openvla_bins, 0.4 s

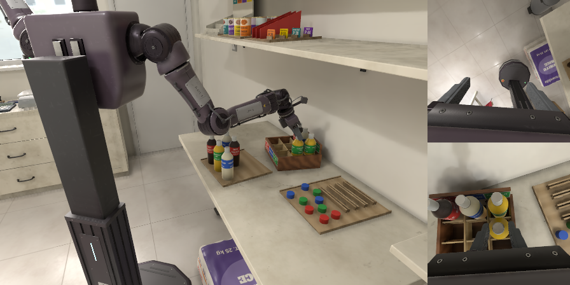R 382 -31 1203, 51 76 41, 9 42 -90, 36. L -563 -418 1276, 4 91 42, 96 8 -26, 110. Base. Camera 647, -4 -91 -42

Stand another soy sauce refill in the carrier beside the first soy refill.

126 120 125 128 128 128 84 128 128 128 128 128 128 255 128 128 128
